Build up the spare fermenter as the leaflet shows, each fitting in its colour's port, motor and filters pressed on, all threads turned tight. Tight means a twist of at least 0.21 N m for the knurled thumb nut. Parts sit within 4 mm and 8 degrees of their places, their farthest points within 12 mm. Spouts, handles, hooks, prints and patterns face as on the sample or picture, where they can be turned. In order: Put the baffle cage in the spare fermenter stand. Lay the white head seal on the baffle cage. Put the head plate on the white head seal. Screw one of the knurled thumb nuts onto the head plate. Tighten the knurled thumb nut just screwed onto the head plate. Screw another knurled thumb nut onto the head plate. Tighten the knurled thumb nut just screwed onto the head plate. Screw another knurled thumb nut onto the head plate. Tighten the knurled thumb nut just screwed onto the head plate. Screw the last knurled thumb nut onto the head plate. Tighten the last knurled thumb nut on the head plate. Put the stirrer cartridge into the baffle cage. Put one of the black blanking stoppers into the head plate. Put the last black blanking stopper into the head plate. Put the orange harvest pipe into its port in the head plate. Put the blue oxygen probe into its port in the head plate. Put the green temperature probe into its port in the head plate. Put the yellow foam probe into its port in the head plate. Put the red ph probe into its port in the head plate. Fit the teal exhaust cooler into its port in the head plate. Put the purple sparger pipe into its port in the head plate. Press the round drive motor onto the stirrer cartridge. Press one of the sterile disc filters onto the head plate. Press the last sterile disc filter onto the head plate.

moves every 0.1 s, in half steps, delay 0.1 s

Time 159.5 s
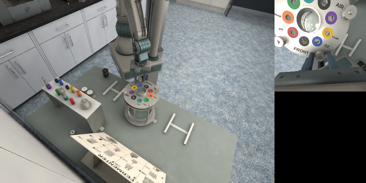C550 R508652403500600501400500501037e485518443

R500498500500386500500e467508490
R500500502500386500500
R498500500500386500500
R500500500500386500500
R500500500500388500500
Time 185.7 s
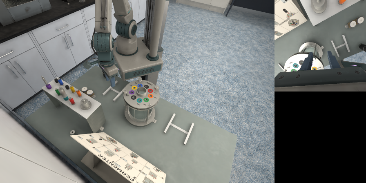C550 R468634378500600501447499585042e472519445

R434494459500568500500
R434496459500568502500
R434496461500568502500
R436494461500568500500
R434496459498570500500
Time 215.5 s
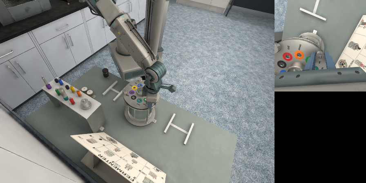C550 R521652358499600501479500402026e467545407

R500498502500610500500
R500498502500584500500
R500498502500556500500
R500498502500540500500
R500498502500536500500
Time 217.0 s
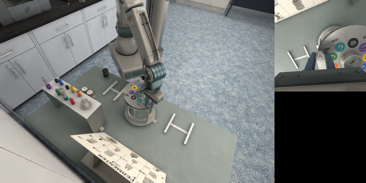C550 R521652358500600501439499579025e489535415

R500498502500612500500
R500498502500598500500
R500498502500522500500
R500498502500440500512e475504491
R498498502500394500500
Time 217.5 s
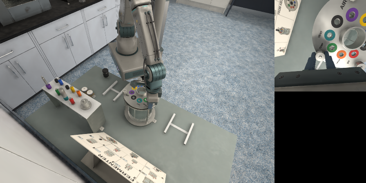C550 R521652358500600501495499600025e496534418

R498498502500384500500
R500500500500384500500
R502500500500386500500
R500500500500386500500
R500500500500386500500
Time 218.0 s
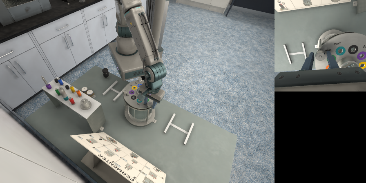C550 R521652358500600501412499547037e487536414

R500500500500386500500
R498500502500388500500
R498500502500388500500e457520485
R500500500500386500500
R500500498500386500500
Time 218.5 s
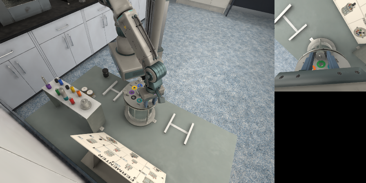C550 R521652359499600501414500449037e477539411

R500500500500386500500
R500500502500386500500
R500500502500386500500
R500500500500386500500e460530484
R500500500500386500500
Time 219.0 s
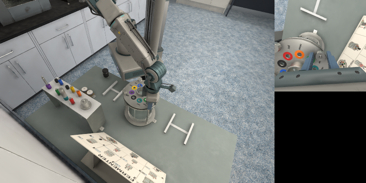C550 R521652358499600501500501400037e467545407

R500500500500388500500
R500500500500388500500
R500500500500386500500
R500500500500386500500e465538486
R500500500500386500500
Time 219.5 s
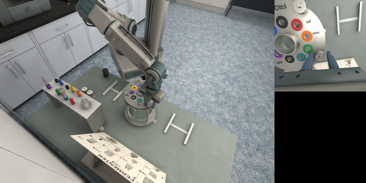C550 R521652358499600501586501449037e458554404

R500500500500386500500
R500500500500386498500
R500500502500386498500e473538489
R500500502500386500500
R500500502500394500500
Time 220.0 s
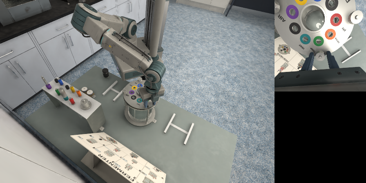C550 R521652358500600501588500547037e451563400

R500500500500432500500
hold
hold
R502500502500500500500
R500500500500508500483
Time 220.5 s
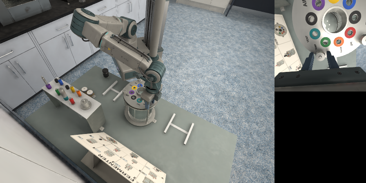C550 R521652358499600501562500578037e448567399

R500500500500546500500e504492502
R502500502500588500500
R502500502500608500500
R500500502500614500500e521466510
R500500502500614500500
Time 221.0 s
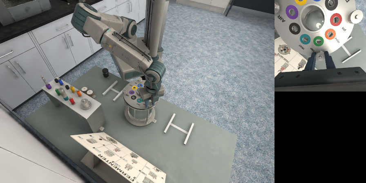C550 R521652358499600501596500528026e451563400

R500500502500614500500
R500500502500614500500
R500500502500614500500e529468511
R500500502500614500500
R500500502500614500500
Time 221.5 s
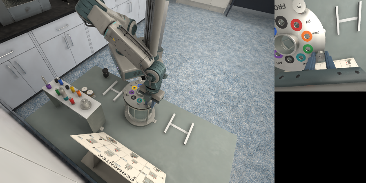C550 R521652358500600500573501432026e458554404

R500500502500614502500
R500500502502614502500
R500500502502614500500e535474512
R500500502500614500500
R500500502500614500500
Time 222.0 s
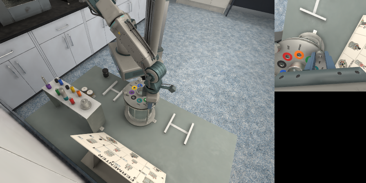C550 R521652358499600501479500402026e467546407

R500500502500614500500
R500500502500614500500
R500500502500614500500e535484512
R500500502502614500500
R500500502502614500500
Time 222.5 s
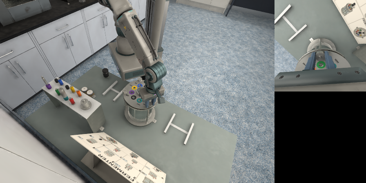C550 R521652358499600501405500468026e477540411

R500500502500614500500
R500500502500608500500
R500500502500584500500
R500500502500556500500
R500500502500540500500
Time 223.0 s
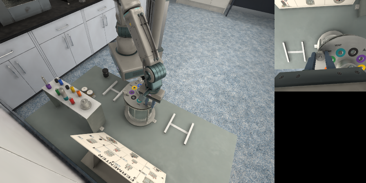C550 R521652358500600501416499554026e486536414

R500500502500538500500
R500500502500538500500
R500500502500542500500
R500500502500566500500
R500500502500594500500
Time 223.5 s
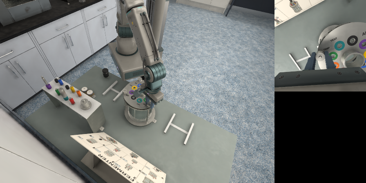C550 R521652358500600501442499581026e489535415

R500500502500610500500
R500500502500600500500e525496507
R500500502500526500500
R500500502500446500512
R500500502500404500500
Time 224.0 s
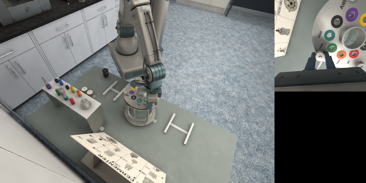C550 R521652358500600500496500600026e495534417

R500500500500396500500
R500500500500394500500
R500500500500396500500
R500500500500396500500
R500498500500396500500
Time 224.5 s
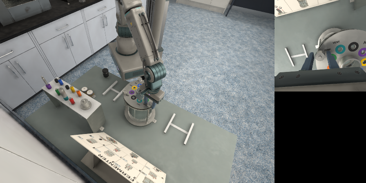C550 R521653358500600501417499556038e487536414

R500500500500396500500
R500500500500396500500
R500500500500396500500e461518486
R500500500500396500500
R500500502500396500500
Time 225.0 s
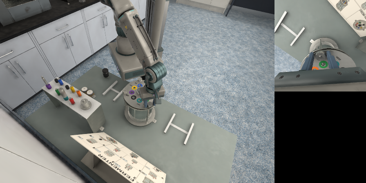C550 R521653358499600501406500466038e478539411

R500500500500396500500
R500500500500398500500
R500500500500404500500
R500500502500438500500
R500500502500476500500
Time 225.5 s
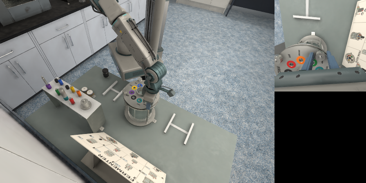C550 R521653358499600501467500405038e470544408

R500500500
hold
R500500500500508500483
R500500502500546500500
R500500502500586500500e523484509
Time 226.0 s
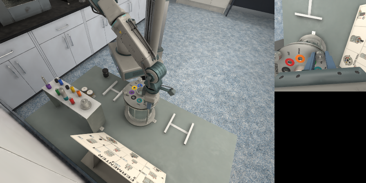C550 R521653358499600501467500406027e469544408

R500500502500608500500
R500500502500614500493
R500498502500614500500
R500498502500608500500
R500498502500584500500
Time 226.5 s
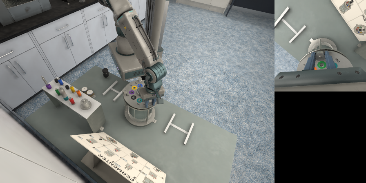C550 R521653358499600501403500474027e477540411

R500498502500556500500
R500498502500540500500
R500498502500536500500
R500498502500536500500
R500498502500542500500
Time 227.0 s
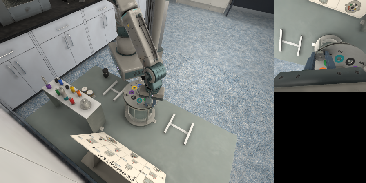C550 R521653358499600501402499522027e483537413

R500498502500568500500
R500500500500498500500
hold
hold
hold
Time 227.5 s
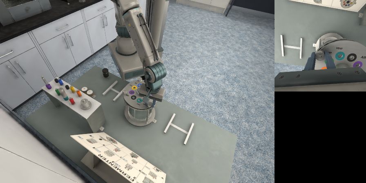C550 R521653358499600501405499532027e485537413

hold
R500500500500524500500
R500500500500550500500
R500500500500554500500
R500500500500544500500
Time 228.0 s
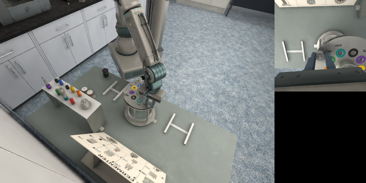C550 R521653358500600501415499552026e486536414

R500500500500526500500
hold
hold
R500500500500510500500
R500500500500520500500
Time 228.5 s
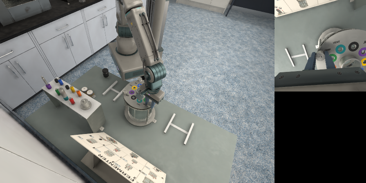C550 R521653358500600501424499565025e488536414

R500500500500522500500
R500500500500520502500
hold
R500500500500506500500
hold
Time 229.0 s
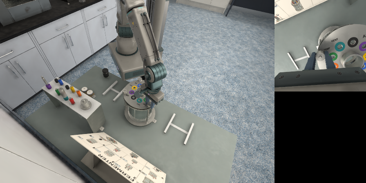C550 R521653358499600501433499575026e490535415

hold
R500500500500502500517
hold
hold
hold
R500484502
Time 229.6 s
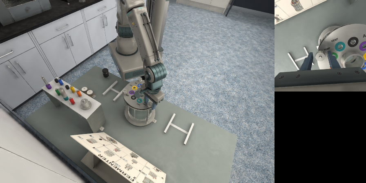C550 R521653358499600501434499575043e490535415

R500458502
R496428500
R492406499
R470410501500502500520
R432438501
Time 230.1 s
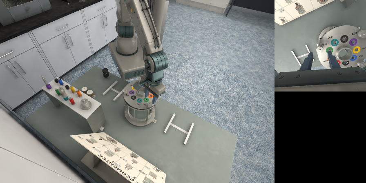C550 R520637358499600501434499575048e488530422

R401466501500502500500
R387484500500502500500
R387492500
R387494500500502500500
R387494500500504500500
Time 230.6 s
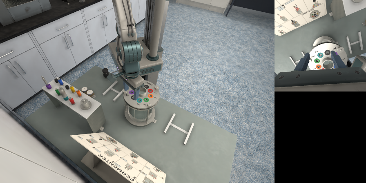C550 R494630358500600500435499576063e479525430

R387494500
R387494500
R387492500500502502500
R387492500500504502500
R387494502
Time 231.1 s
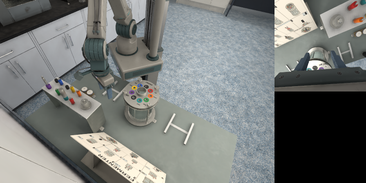C550 R465628358500600500437499578063e469525433

R387498502500502500500
R389504500500502500500
R412530498500502500500
R446570500e457532471
R478594500
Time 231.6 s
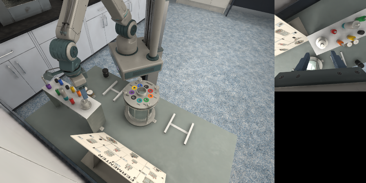C550 R439632358500600501439500579063e459528432

R494592499
R500576500
R502560502
R500542502
hold
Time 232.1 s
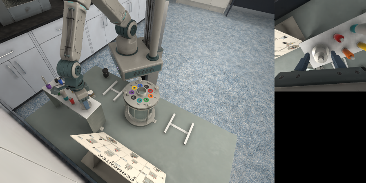C550 R437652358500600501439499579063e452536424

R500504500
hold
hold
R500498500500500500460
R500498500500500500460
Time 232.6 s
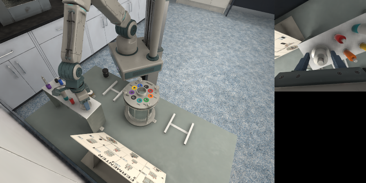C550 R437654358500600501439500579062e452537422

R500500500500500500460
R500500500500500500490
R500484500500500500490
R500458500500500500490
R500428498
R500406500
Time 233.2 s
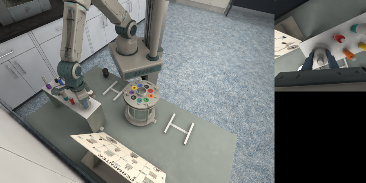C550 R437651358500600501439499579038e453536424

R500400500
R500400500
R500402502
R500402500
R500404500
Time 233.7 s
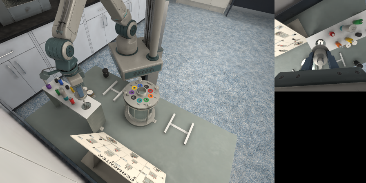C550 R437626358500600501439500579038e458528433

R500404500
R502400500
R504394502
R523398509
R553414516500502500500
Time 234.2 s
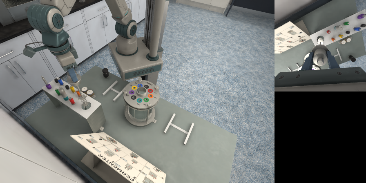C550 R437601358500600501439500579038e462523440

R582436523
R600456527
R607472532
R609476532500502500500
R607476532
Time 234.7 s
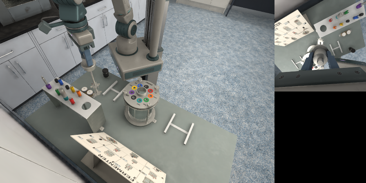C550 R458586364500600501440499580038e473517449

R607478532
R607480532
R609482532500502500500
R609486532
R609492532
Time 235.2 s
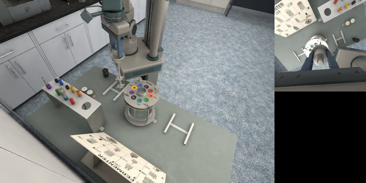C550 R486582372499600501441499581038e482514459

R599510529
R586538525
R558554518
R527556509
R506540503
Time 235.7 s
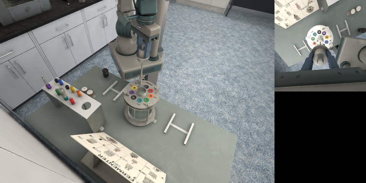C550 R510589379499600500441499581038e486514462

hold
hold
R498494502
hold
R498500500
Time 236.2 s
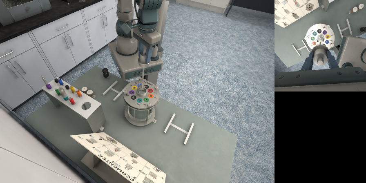C550 R510594379499600501441499581038e486514460

R500502502500502500500
R500506502
R500506502
R500506502
R500506500
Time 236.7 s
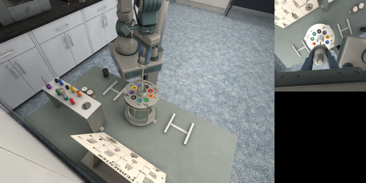C550 R510596379499600501442499581038e486514460

R500506500
R500506502
R500506502
R500506502
R500504500
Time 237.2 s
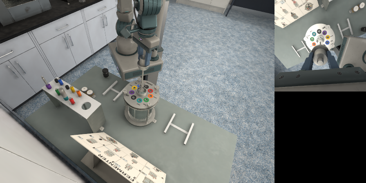C550 R510599379499600501442499581038e486514459

hold
hold
R500496502
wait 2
R500518502
R500542502
